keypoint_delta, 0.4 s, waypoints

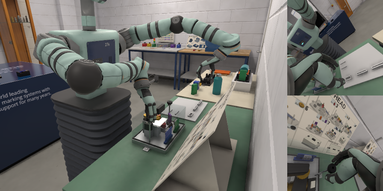R 17 333 633, 0 100 0, 30 0 -95, 35, tips 12 15 105, 20 63 105, 5 63 106. L 320 256 921, 0 100 0, 98 0 -21, 35, tips 13 -15 104, 20 -63 106, 6 -63 105. Base. Camera 469, -1 36 93, 100 2 0

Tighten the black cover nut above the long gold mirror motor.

R499502498493499497508499503t500500500i500500500 L500500500496500501504500499t500500500i500500500m500500500 B500500500
